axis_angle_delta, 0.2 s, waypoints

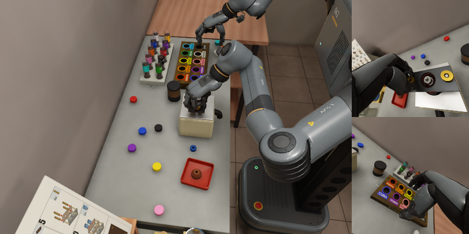R 490 -261 997, 1 0 -100, 100 -1 1, 73, tips 17 2 123, 28 91 125, 6 91 125, -13 40 67. L 509 93 976, 0 0 -100, -89 -45 0, 17, tips 17 -30 124, 25 -63 124, 6 -64 124, -13 -40 63. Base. Camera 472 717 1642, 12 -64 -76, -99 -16 -2

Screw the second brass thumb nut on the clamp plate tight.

right position: 0.1 0.1 0.0; rotation: -0.69 0.69 -0.22 0.1; gripper: 7.3; thumb: 0.0 0.0 0.0; index: 0.0 0.1 0.0; middle: 0.0 0.1 0.0; ring: 0.0 0.0 0.0
left position: 0.0 0.1 -0.1; rotation: -0.02 0.01 -1.00 26.0; gripper: 0.1; thumb: 0.1 -1.7 -0.5; index: 0.0 0.6 -0.2; middle: 0.0 0.8 -0.3; ring: 0.0 0.0 -0.2
base: 0.0 0.0 0.0
